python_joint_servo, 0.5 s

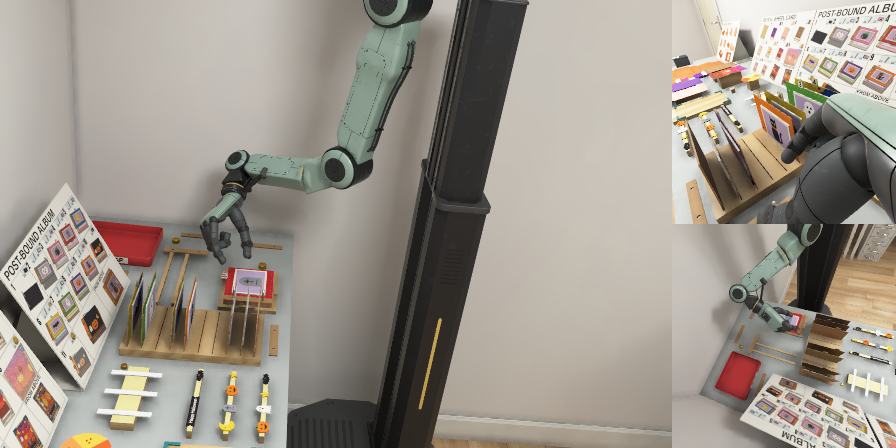R joints 39 4 72 52 -106 -62, 380 -21 128, -39 59 -71, 78 62 8, 33, tips 20 21 149, 20 94 150, 8 53 89, -13 48 80. Torso joints 822. Base. Camera 326 1595 1071, -10 -88 -46, -99 5 12
arm.servo_j([0.674, 0.070, 1.263, 0.902, -1.843, -1.076])
arm.gripper.move(0.033)
arm.move_thumb(0.020, 0.021, 0.149)
arm.move_index(0.020, 0.094, 0.150)
arm.move_middle(0.008, 0.053, 0.089)
arm.move_ring(-0.013, 0.048, 0.080)
torso.move(0.822)
base.move(0.000, 0.000, 0.000)

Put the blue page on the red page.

arm.servo_j([0.780, -0.048, 1.288, 1.037, -1.763, -0.906])
arm.gripper.move(0.006)
arm.move_thumb(0.020, 0.039, 0.149)
arm.move_index(0.021, 0.072, 0.150)
arm.move_ring(-0.013, 0.049, 0.079)
